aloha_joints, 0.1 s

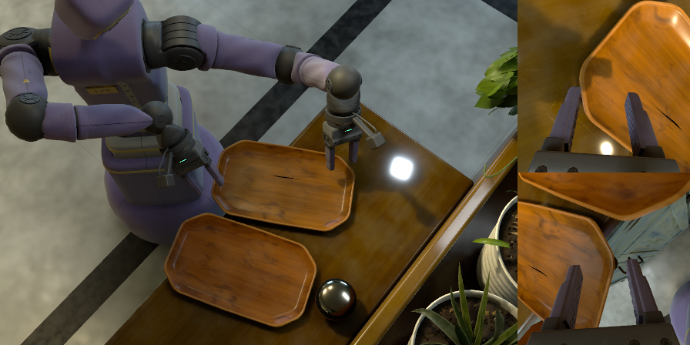R joints 129 -10 -104 100 -112 54 -53, 348 201 42, 51 47 -72, 13 -87 -47, 42. L joints 10 65 51 94 68 -106 6, 319 476 50, 52 1 -85, 33 -92 19, 42. Torso joints 208. Camera 795 289 1161, -38 1 -92, 7 100 -2
[0.175, 1.130, 0.891, 1.641, 1.193, -1.854, 0.103, 0.62, 2.247, -0.170, -1.808, 1.749, -1.959, 0.936, -0.929, 0.61, 0.208]

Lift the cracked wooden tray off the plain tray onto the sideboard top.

[0.101, 1.080, 1.006, 1.723, 1.232, -1.872, 0.266, 0.50, 2.195, -0.081, -1.805, 1.782, -1.970, 0.836, -0.973, 0.50, 0.207]
